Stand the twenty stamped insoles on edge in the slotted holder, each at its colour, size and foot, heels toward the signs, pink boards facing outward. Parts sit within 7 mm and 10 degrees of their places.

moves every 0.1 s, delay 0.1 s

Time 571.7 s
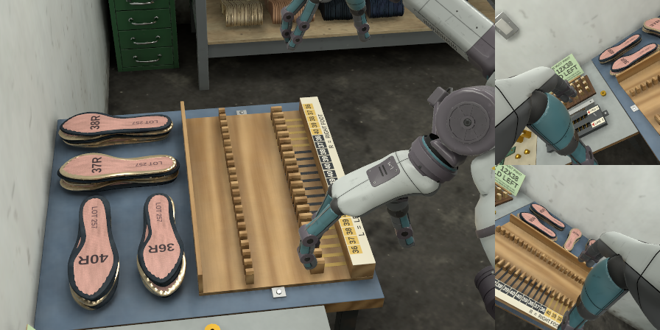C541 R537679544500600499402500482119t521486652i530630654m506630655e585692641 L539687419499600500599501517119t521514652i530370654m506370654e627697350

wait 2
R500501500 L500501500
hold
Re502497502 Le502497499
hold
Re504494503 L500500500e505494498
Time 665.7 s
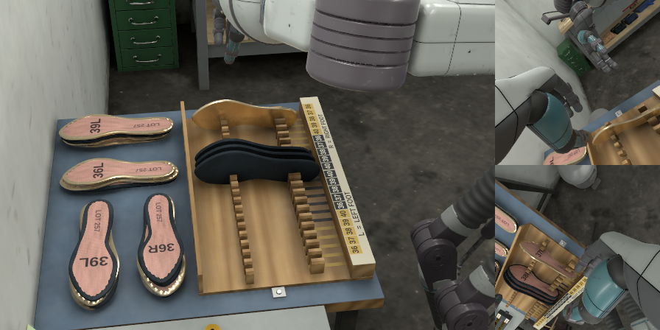C541 R512703597513526404488596524067t521514653i529601655m506602655e608702685 L489692557485599504515506401037t522471653i530414654m506414654e531607424

R483504469507490509500t500502500i500499500m500498500 L495502455502490497500e521504461
R478504459509487511500 L493503441504488496500e529504451
R478504458510487511500 L493503440504489496500e531506452
R478504460509487512500 L494503443503489497500e532508455
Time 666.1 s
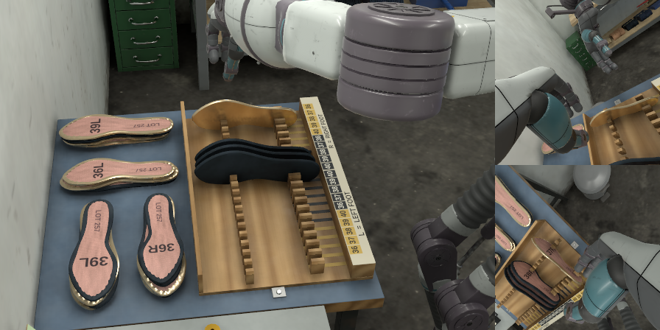C541 R507705585523536410472591530064t521516653i529600655m506600655e596700685 L488692539488599506528509404037t522471653i530414654m506414654e539608412

R479504462509488512500 L495503446503489497500e533509458
R479504462509488512500 L495503447503488496500e535509459
R479504460509488512500 L494503445503488496500e536512461
R479505459509487512500 L493504443503488496500e537512463
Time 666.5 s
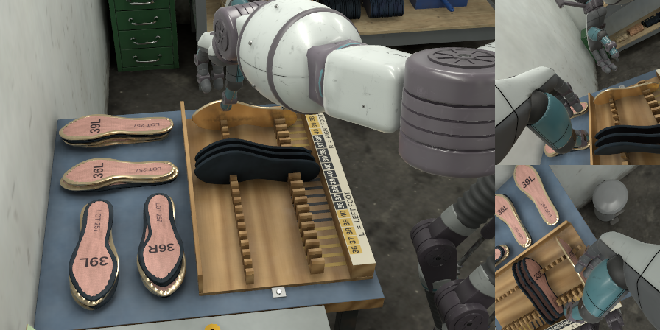C541 R499707569531552421451581534064t521516653i529600655m506600655e576702676 L486693517491599509544512411037t522471653i530414654m506414654e553612394

R480505459509487512500 L493504443503489497500e537512467
R480504460509488512500 L494503445503489497500e538511469
R480502460509488512500 L494501445503489497500e538511472
R481506460509488511500 L495504445503488496500e537511475
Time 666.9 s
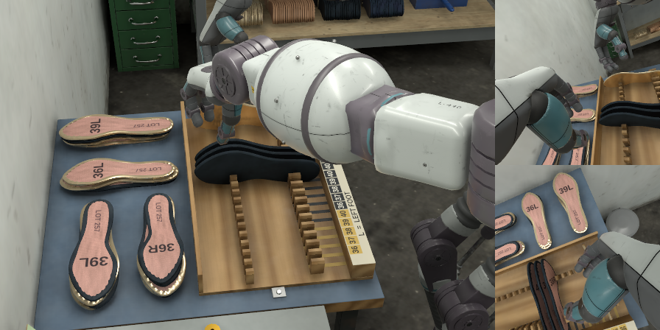C541 R490710552535567434432566532064t521516653i529600655m506600655e558706662 L484694493494599513558514420037t522471653i530414654m506414654e569617380

R481506459509488512500e465503465 L494504444503488497500e536512477
R480505459509488512500 L493503444503488497500e535512480
R481507460509487512500 L495506444503489496500e535514481
R480503460509487512500 L493500445503489497500e533511484
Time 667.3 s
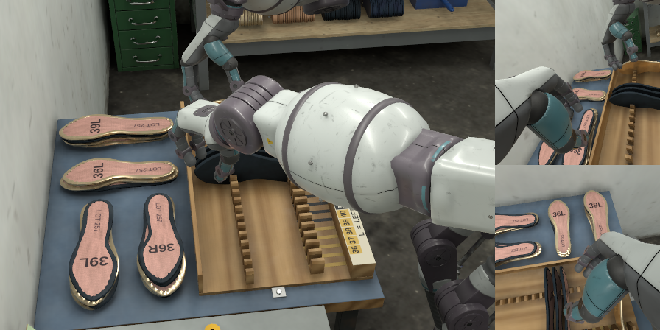C541 R483713536533580450417550526064t521516653i529600655m506600655e544707647 L482697470496598517571515432037t522471653i530414654m506414654e585623371

R481505460509487512500 L494502448503489497500e528508488
R482507460508488511500 L497504467
R481504460508488512500
R482507461508488512500 L500501500
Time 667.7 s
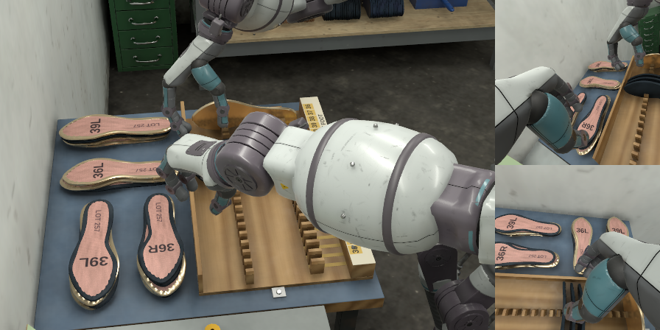C541 R475714519527590467407533514064t521516653i529600655m506600655e532704633 L481697453497598521579515441037t522471653i530414654m506414654e596626366

R481506461509487512500 L500500502499499500500
R481506460509487512500 L500499500500499500500
R482506459508487512500e481489469
R483507459508488512500e483489470
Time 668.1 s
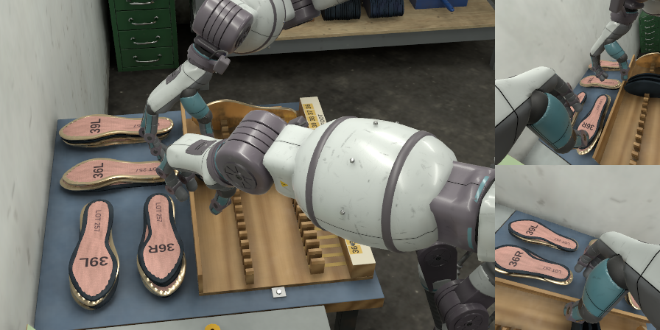C541 R467718501514598485401514497064t521516653i529600655m506600655e521699615 L481697453497598520580514441037t522471653i530414654m506414654e597626366

R482507460508488512500e484489470 L500500501
R483512462508488512500
R484519466507488510500
R490528477504492507500
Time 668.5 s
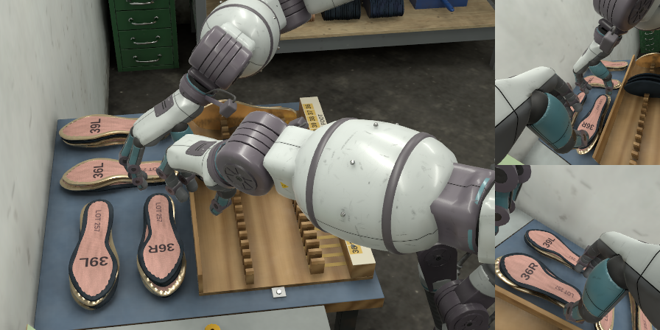C541 R460721487501600497402500482064t521516653i529600655m506600655e516696605 L481697453497598520580514441037t522471653i530414654m506414654e597626366

R496534489
R500526498500499501500
hold
hold
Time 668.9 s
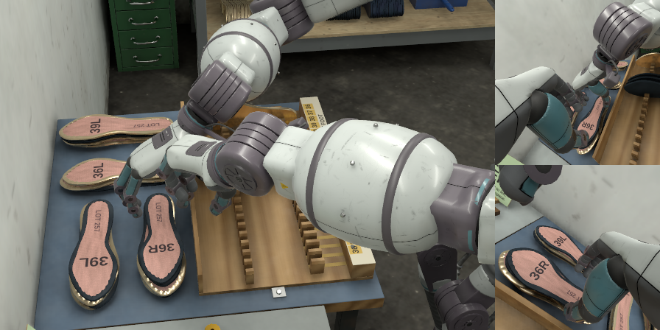C541 R458731483496600500403496477064t521516653i529600655m506600655e517699600 L481697453497598520580514441037t522471653i530414654m506414654e597626366

hold
R500501500
hold
L499501500
hold
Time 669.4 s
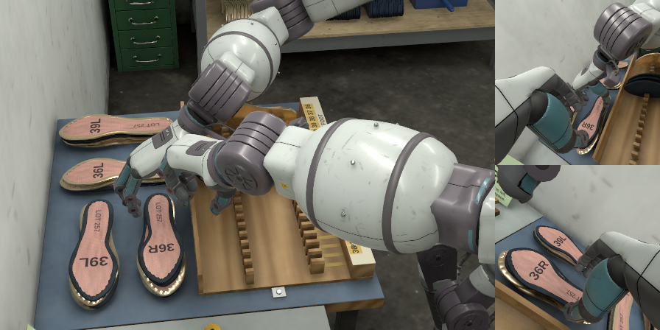C541 R458731483496600499403496477064t521516653i529600655m506600655e517699600 L481697453497598520580515441037t522471653i530414654m506414654e597626366

hold
L500500499
hold
hold
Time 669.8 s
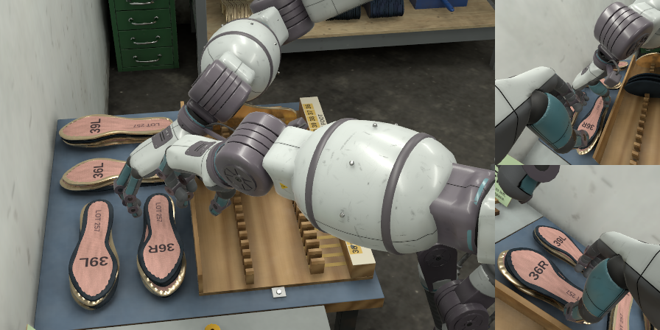C541 R458732483496600499403496477064t521516653i529600655m506600655e517699600 L481697453497598520580515441037t522471653i530414654m506414654e596626366

R499503500e499498501
R498506501501501501500
R498514501
R500521500
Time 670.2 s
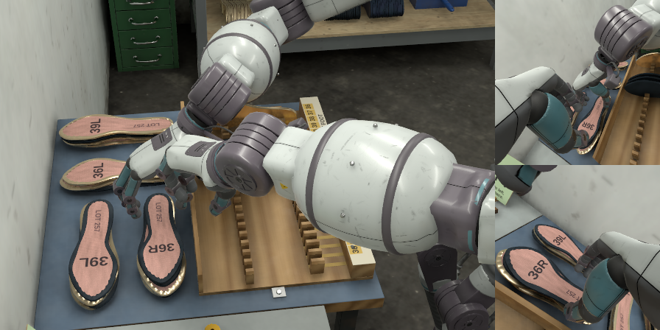C541 R457733483496600500403496477064t521516653i529600655m506600655e517699600 L481697453497598520580515441037t522471653i530414654m506414654e596626366

R501521499
R500515500
R499507500
hold
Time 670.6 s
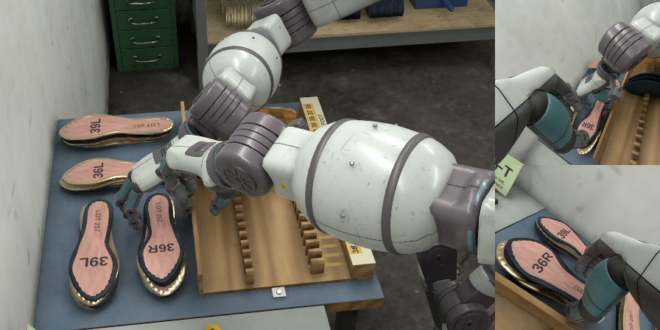C541 R457740483496600500403496478063t521517653i529600655m506600655e519702600 L481697453497598520580515441037t522471653i530414654m506414654e596626366

R501502500
hold
R501501500t501501501i500499500m500498500
R501501500499500500500t501504500i500495500m500495500
Rm500495500
Rt500504500i500495500m500495500
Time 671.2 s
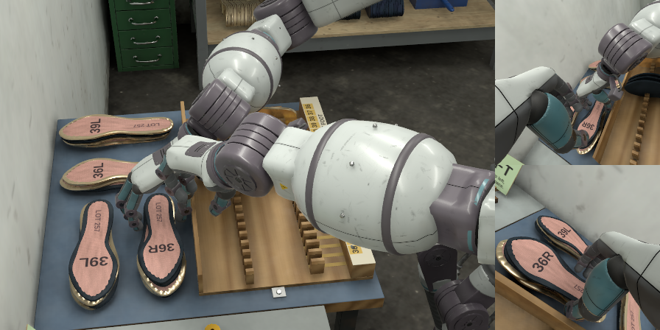C541 R458741483496600500403496477059t521519654i529599655m506597655e519703600 L481697453497598520580515441037t522471653i530414654m506414654e596626366

Rt500504500i500501500m500495500
Rm500495500
Ri500496499m500499499
Rt500510498i500489498m500497498
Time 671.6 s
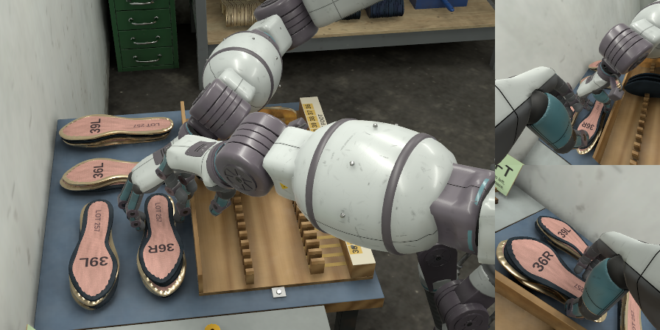C541 R458741483496600499403496477052t522522653i529597655m506592655e520703600 L481697453497598520580515441037t522471653i530414654m506414654e596626366

Rt501518497i500485498m500494498
Rt501521496i500487498m500492498
Ri500487498m500491498
Rt501521496
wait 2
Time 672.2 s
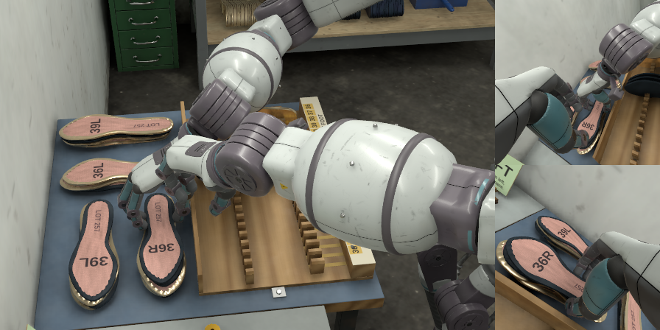C541 R458741483496600499403496478047t521524653i529591654m505591654e520703600 L481697453497598520580515441037t522471653i530414654m506414654e596626366

R500498500
R500488500e495492500
R500474500e492487500
R500460501499501500500e490483500
R502454503498502499500
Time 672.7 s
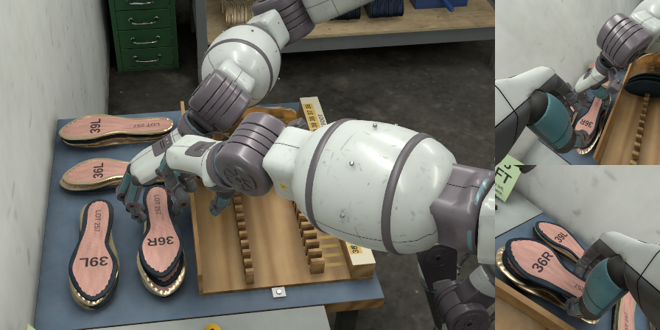C541 R457734483496600499403496478047t521524653i529591654m505591654e518700600 L481697453497598520580515441037t522471653i530414654m506414654e596626366

R504459508493505496500
R506470512488508494500
R507483516486510492500
R507487516485511492500
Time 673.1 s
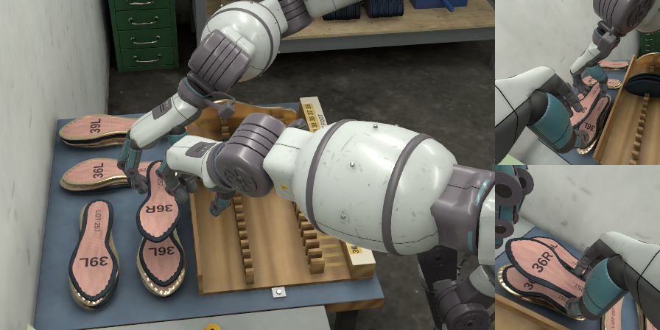C541 R460719486501599487401500486047t521524653i529591654m505591654e517697603 L481697453497598520580515441037t522471653i530414654m506414654e596626366

R508491515485511492500e513514519
R508493514485511493500e515514519
R509493514485510493500
R509493514485510493500
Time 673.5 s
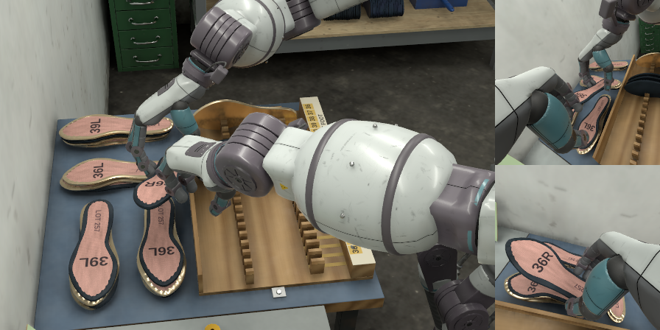C541 R463715491509593466400510501047t521524653i529591654m505591654e522703611 L481697453497598520580515441037t522471653i530414654m506414654e596627366

R509495515486511492500
R509495515487511491500
R509494515487511490500
R509495515487510490500
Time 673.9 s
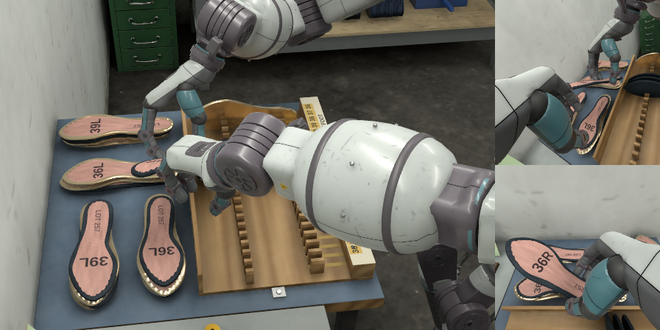C541 R467712497513583446404523513047t521524653i529591654m505591654e530710618 L481697453497598520580515441037t522471653i530414654m506414654e597626366

R509495514488510489500
R509496515489511488500 L500499501500501500500
R509496514490510487500 L497494504500507502500
R509497514490510486500e512509508 L493489507499514504500
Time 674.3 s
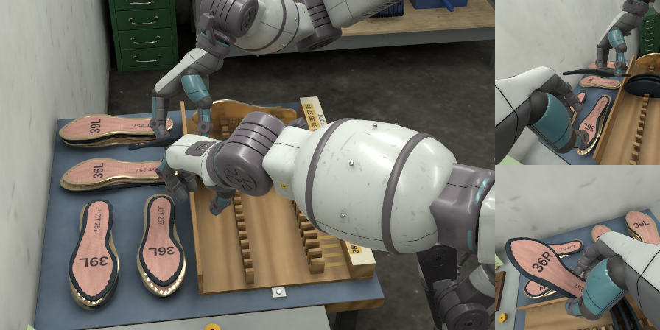C541 R471709502516570431412542522047t521524653i529591654m505591654e537716622 L481697453497598521579515440037t522471653i530414654m506414654e596626366

R509497514491510486500 L491486511500518505500
R509497515492509485500 L491486517500519505500
R509497513493508484500 L490486529500518505500e474500511
R508497513494508484500 L489487540500516505500e468496515
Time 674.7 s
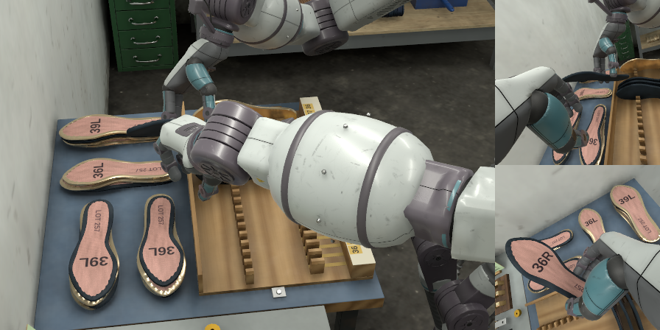C541 R474707508519557420426562527047t521524653i529591654m505591654e542720624 L477691459495598521560519423037t522471653i530414654m506414654e591628368

R508498513494508483500 L489489549500514504500e463496519
R508499514494507483500 L489491552500512504500e461497522
R509499513495507483500 L490492554500511503500e462496523
R509499513495507482500 L490492553500510503500e462497525
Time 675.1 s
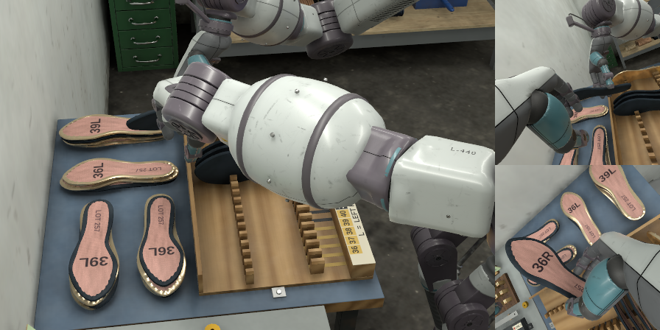C541 R478706513522546414447580529047t521524653i529591654m505591654e545723625 L472687479493597521543522412037t522471653i530414654m506414654e576627375

R509498513495507482500e503496513 L491492553500509503500e464497526
R509498513495506483500e503491519 L491492553500509503500e465497528
R509497514495506483500e504491519 L491492554500509503500e465497530
R509500513495506483500e504492521 L492495550500509503500e467499530
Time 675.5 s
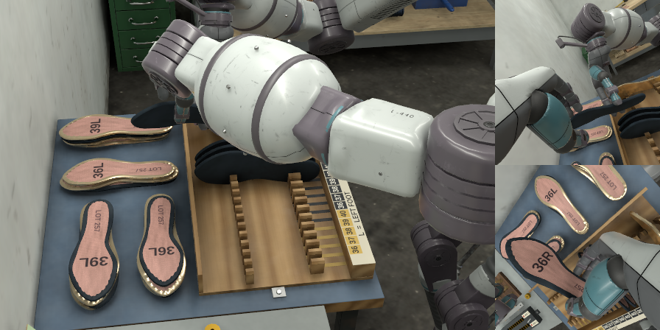C541 R482705518523534409472592527047t521524653i529591654m505591654e546722629 L467683501492597522529523407037t522471653i530414654m506414654e560625386

R505499508497504490500e502492517 L494496532e480499519
R501499503499502496500e500495509 Le493500507
Rt502522496m501493499
hold
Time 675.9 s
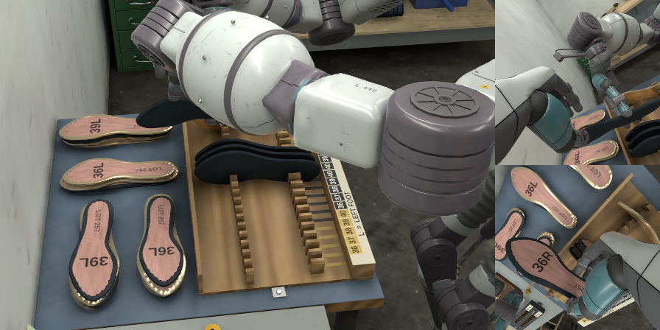C541 R483704522522528406486596525047t521524653i529591654m506591654e547720635 L465682512492597522523523405037t522471653i530414654m506414654e550624394

L501500499
hold
R500501502
hold
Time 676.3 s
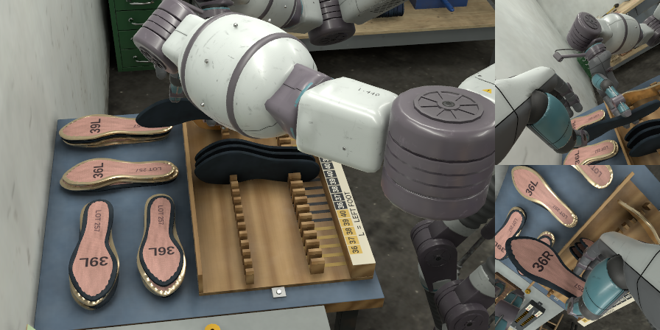C541 R483704521522528407485596525047t521524653i529591654m506592655e547720634 L465682512492597522523524406037t522471653i530414654m506414654e551625394

R500500500
hold
hold
hold
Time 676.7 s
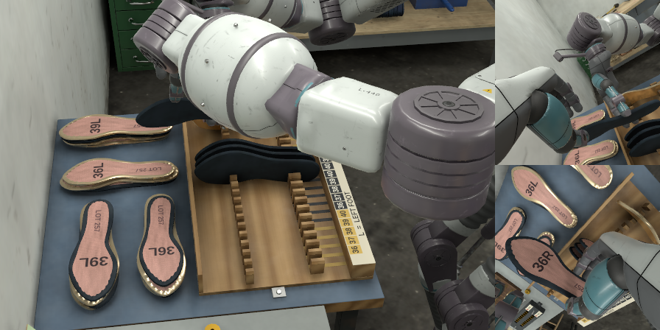C541 R483704521522528407485596525047t521524653i529591654m506592655e547720635 L465682511492597522523524406037t522471653i530414654m506414654e551625394

L501511504501501502500t500496500i500502500m500503500
L501521508501501504500t500495500i500504500m500504500
L501524507m500504500e497509502
L499517505500500502500t500496500i500504500m500504500
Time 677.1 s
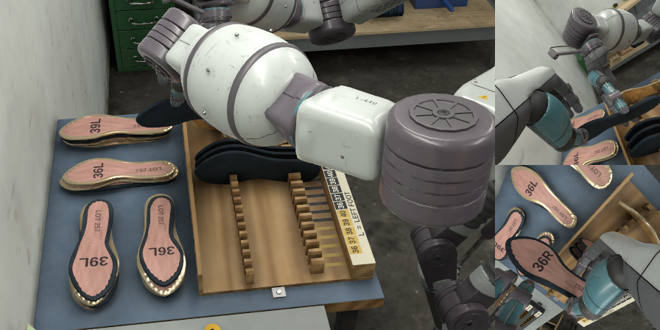C541 R483705521522528407485596525047t521524653i529591654m506592655e547720635 L466687514489597523521525406030t522467653i530416654m506417654e550628394

L499513504i500504500m500504500
L500512503t499497500i500504500m500504500
L499507502t499497500i500504500m500504500
Lt500497500i500504500m500504500
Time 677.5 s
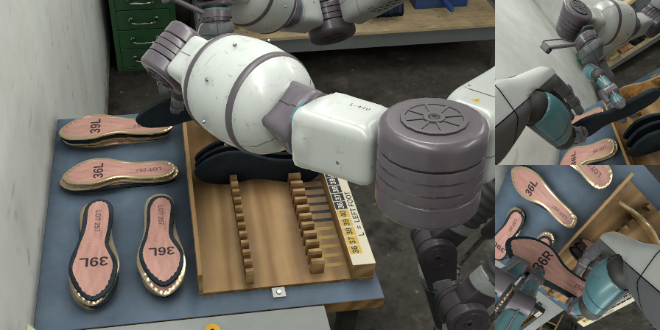C541 R483705521522528407485596525047t521524653i529591654m506592655e547720635 L465693515488597523521525406022t521463653i530421654m506422654e549630395

Lt500496500i500504500m500505500
Li500504500m500505500
Lt500496500i500504500m500505500
Rt503521496m500492498 Lt500496500i500504500m500505500
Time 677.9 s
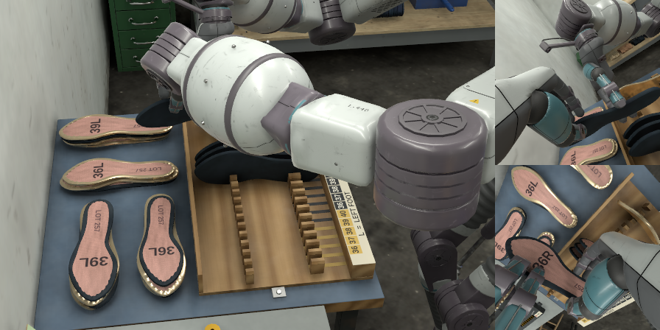C541 R483704521522528407485596525047t521524653i529591654m506592655e547720635 L465693515488597523521525406012t521459653i530426654m506428654e549630395

Lt500496500i500504500m500505500
Lt500496500i500504500m500505500
Lt500501500i500505500m500499500
L501500500i500505500m500499499
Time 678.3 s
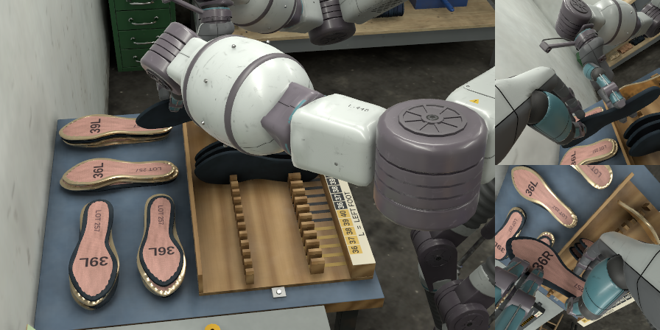C541 R483705521522528407485596525047t522524653i529592654m506592655e547720635 L465693515488597523521525406005t521457654i530431655m506432655e549630395

Lt500495499i500501499m500503499
Lt501488497i499504498m500506499
Lt502482495i499507497m500507498
Lt502482494i499510496m500507497
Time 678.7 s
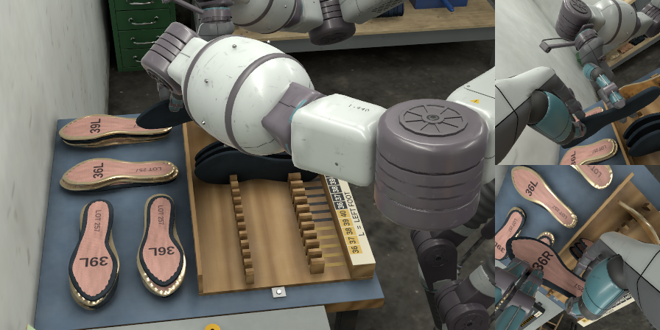C541 R483705521522528407485596525047t522524653i529592654m506592655e547720635 L465693515488597523521525406004t521456653i530432654m506432655e549630395

hold
Rt501516497i500490499m500494499
Rt500505499i500497499m500498499
Rt500499500i500501500m500501500
hold
R500499503i500501500m500501500
R497496514t500499500m500501500
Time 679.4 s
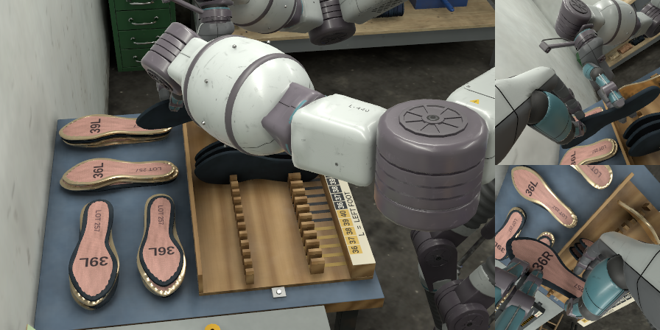C541 R483704521522528407485596525051t522522653i530593655m506593655e547720635 L465693515488597523521525406002t521455653i529432654m505433655e549630395

R495492528t500497500i500503500m500503500
R499491540t500493500i500506500m500506500 L500500500
R506492545499501500500t500493500i500507500m500507500 L502501502
R517496544499502500500 L513506513497500501500
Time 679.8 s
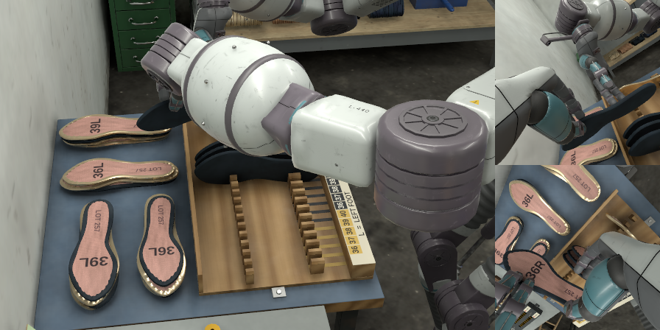C541 R482702534522528406485596525060t522518653i530598655m506598655e549717641 L465693515488596523521525406002t521455653i529432654m505433655e549630395

R527500541 L525510526494501501500e492477511
R532502540500502500500t499499500 L532513534493502501500e487469519
R533502540 L533513534493502501500e486467523
R532502539499502500500 L532513534493502501500e485466527
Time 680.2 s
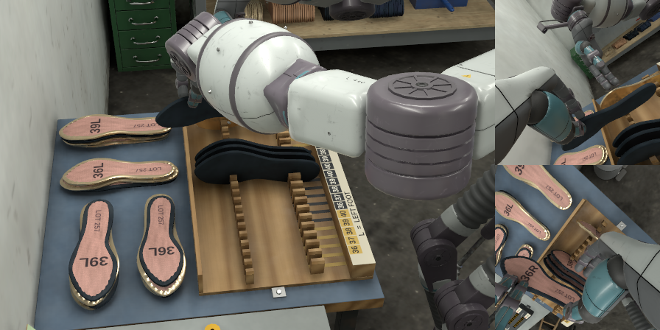C541 R492701551518527406486596525066t522514653i530601655m506601655e563716657 L475698525487598516519518404002t521455653i529432654m505433655e546623399

R533503538e548493532 L532514533492502501500e483462534
R533504538499502499500e549492529 L532515532492502501500e483460540
R532503538e550490527 L530512531493502501500e485461542
R532502538500501500500e552489525 L519507520e491476528
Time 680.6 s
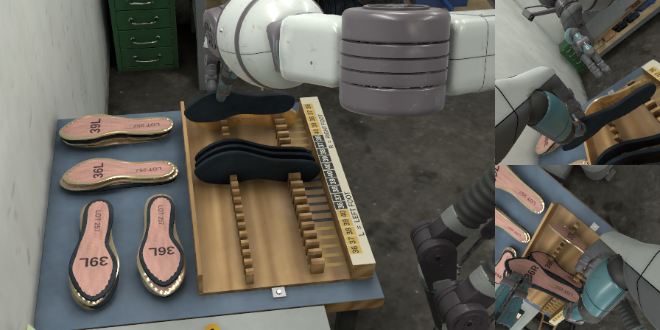C541 R505703568515526405487596524067t521514653i530601655m506601655e583713671 L487704538486599506517508402002t521455653i529432654m505433655e539608412

R530502536500501500500e549491519 Lt501484495m501507496
R519502522500501500500 L501501499500500500500
R507501506
hold
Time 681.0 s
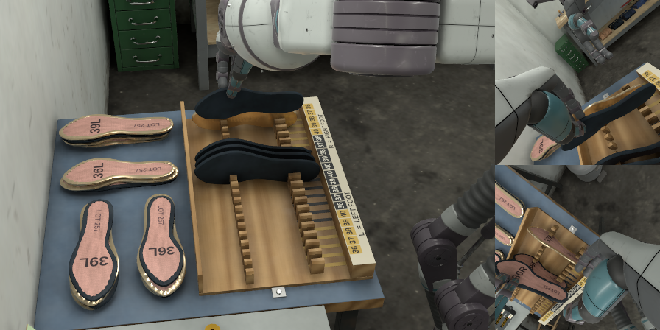C541 R515703580513526404487596524067t521514653i530601655m506601655e602709679 L491705542485599504516506401002t521455653i529432654m506433654e536601420

L498501500
R499500501
hold
L501499500
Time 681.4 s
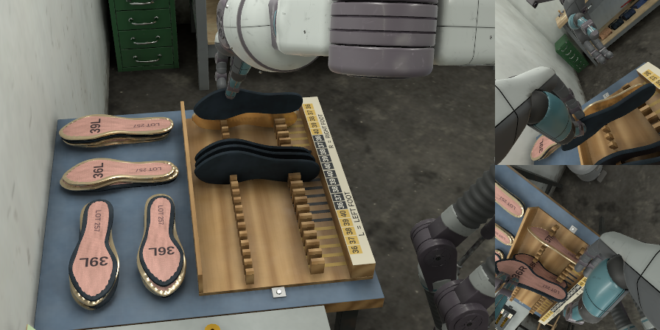C541 R515703580513526404487596524067t521514653i530601655m506601655e602709679 L490705542485599504516506401002t521455653i529432654m506433654e536601419

R501499499 L501499500
L500499501
hold
hold
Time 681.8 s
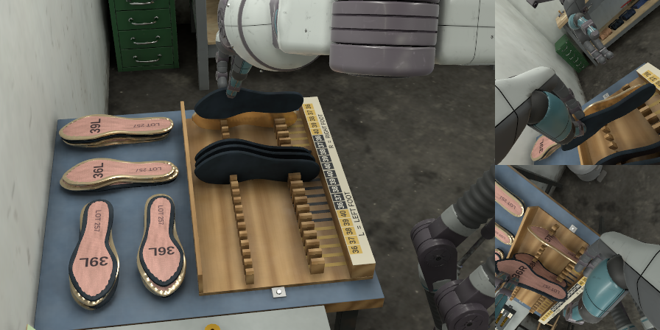C541 R515703580513526404487596524067t521514653i530601655m506601655e602709679 L491705542485599504516506401002t521455653i529432654m506433654e536601420

hold
Rt500504500i500496500m500496500 L501513500497505499500
Rt500507500i500493500m500493500 L502526500495510499500
Rt500510500i500490500m500490500 L501534500496508499500e488527507
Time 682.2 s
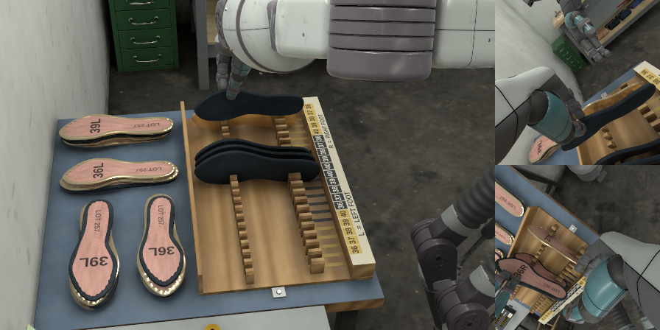C541 R515703580513526404487596524063t521516653i530599655m506599655e601709679 L491708542486599502511503401002t521455653i529432654m506433654e535603420

Rt500511500i500490500m500489500 L499530500e491516509
Rt500509500i500495500m500495500 L500525500e494509507
Rt500503500i500495500m500496500 L502521500
Rt500499500i501500500m500499500 L500512500500501500500
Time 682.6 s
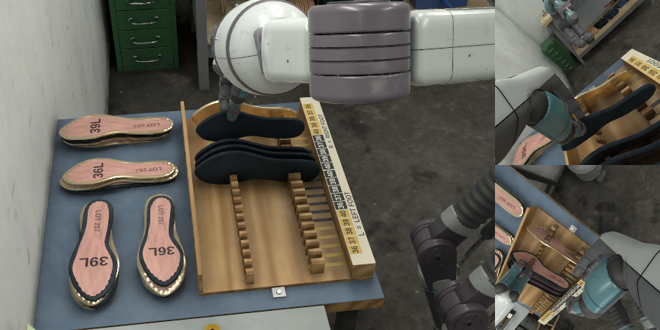C541 R515703580513526404487596524041t521528653i529589655m506589655e601709680 L491720542487599500507501400002t521455653i529432654m506433654e531612422

Rt500504499i500496499m500497499 L501513500500502500500
Rt500501500i500499500m500499500 L500513500
Rt500504500i500498500m500499500 L500513500
Rt501509498i500495499m500497499 L500513500t500484495e497506504
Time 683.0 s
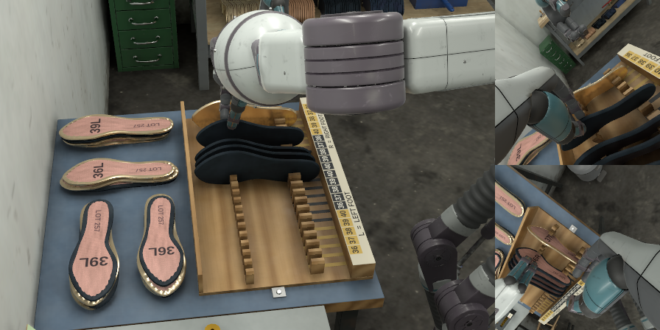C541 R515703580513526404487596524037t521529653i530586654m506586654e602709679 L491726542487599500505501400002t521455653i529432654m506433654e530616423

Rt500501500i500500501m499500500 L500512500e497505504
Rt500497500i500502500m500501500 L500508500e498503503
Le499502501
Ri500501500
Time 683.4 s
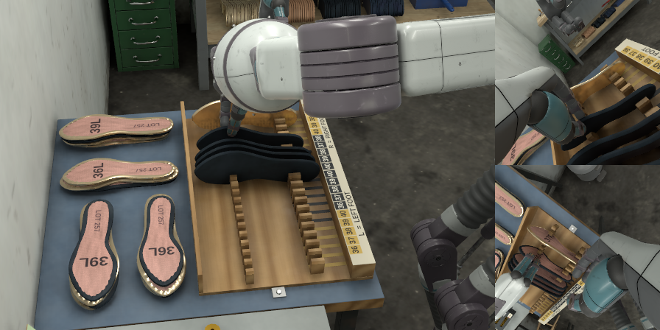C541 R515703580513526404487596524035t521531653i530586654m506586654e602709679 L491730542487599500505501400002t521455653i529432654m506433654e529618424

hold
hold
hold
R500501500
R500501499 L500501499
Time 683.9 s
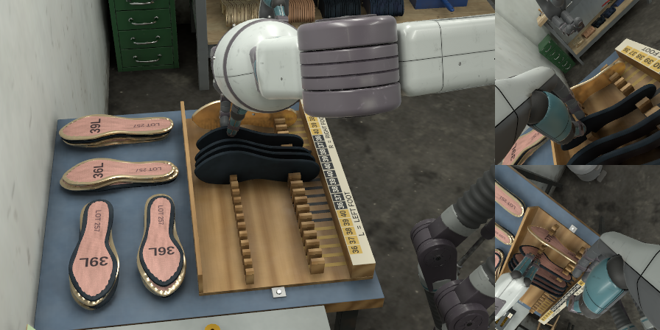C541 R515703580513526404487596524037t521529653i530586655m506587654e601709680 L491730542486599500505501400002t521455653i529432654m506433654e529618424

hold
hold
hold
R496500502500495506500 Lt500492498i500505499m500504499
R492499504500490512500 Lt500501500i500501500m500501500
